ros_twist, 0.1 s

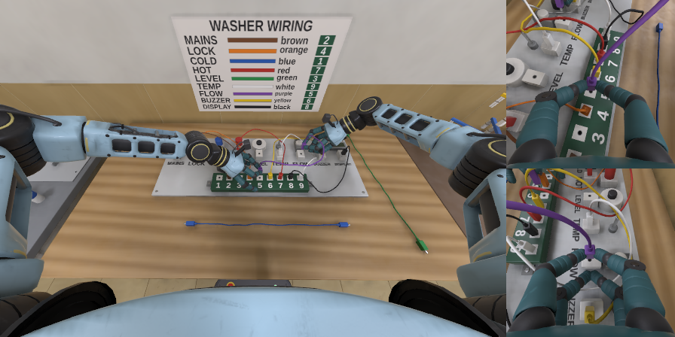R 576 -219 77, 2 69 -73, 100 -1 2, 7, tips 19 -12 130, 19 11 131, -19 5 130, -19 -5 130. L 457 -6 78, 13 -67 -73, -97 -23 4, 7, tips 18 13 130, 19 -11 130, -19 -55 133, -19 59 131. Base. Camera 128 -1 560, 58 0 -81, -1 -100 0

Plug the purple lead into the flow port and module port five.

right_twist: {linear: {x: -0.006, y: 0.008, z: -0.045}, angular: {x: 0.00, y: 0.00, z: 0.00}}
right_gripper: {position: 0.000}
right_thumb: {thumb_x: 0.000, thumb_y: 0.000, thumb_z: 0.000}
right_index: {index_x: 0.000, index_y: 0.000, index_z: 0.000}
right_middle: {middle_x: 0.000, middle_y: 0.000, middle_z: 0.000}
right_ring: {ring_x: 0.000, ring_y: 0.000, ring_z: 0.000}
left_twist: {linear: {x: -0.003, y: 0.005, z: -0.036}, angular: {x: 0.00, y: 0.00, z: 0.00}}
left_gripper: {position: 0.000}
left_thumb: {thumb_x: 0.000, thumb_y: 0.000, thumb_z: 0.000}
left_index: {index_x: 0.000, index_y: 0.000, index_z: 0.000}
left_middle: {middle_x: 0.000, middle_y: 0.000, middle_z: 0.000}
left_ring: {ring_x: 0.000, ring_y: 0.000, ring_z: 0.000}
cmd_vel: {linear: {x: 0.000, y: 0.000}, angular: {z: 0.00}}
